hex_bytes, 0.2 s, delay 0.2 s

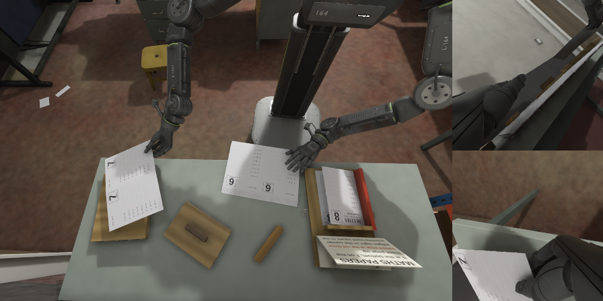R -309 678 309, -68 1 -74, 1 100 1, 0, tips 13 35 104, 18 46 105, 4 44 105, -11 41 103, -23 42 92. L 221 778 289, -52 71 -47, 53 70 47, 25, tips 47 -87 63, 22 -121 81, 4 -129 86, -15 -122 82, -33 -101 74. Base. Camera 1484, -4 91 41, 100 4 0

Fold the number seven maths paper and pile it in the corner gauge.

6797B56C280F66C7EAFFF800800800800800800800800800800800800800800800800800800800800800AEC800800800800800800800800800800800800800800800800800800
